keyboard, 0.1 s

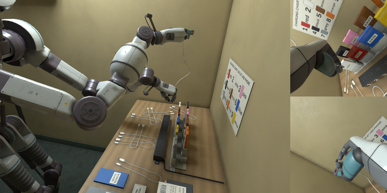R 218 77 964, 58 1 82, 82 1 -58, 2, tips 25 42 134, 28 72 135, 9 56 78. L 181 507 1004, 26 84 47, -95 14 26, 0, tips 21 -47 153, 25 -69 154, 9 -55 79. Base. Camera 718, 1 44 90, 100 -2 0

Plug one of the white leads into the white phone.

R> d18 f2 w12 e1 x2 L> d17 f2 w10 k1 q1
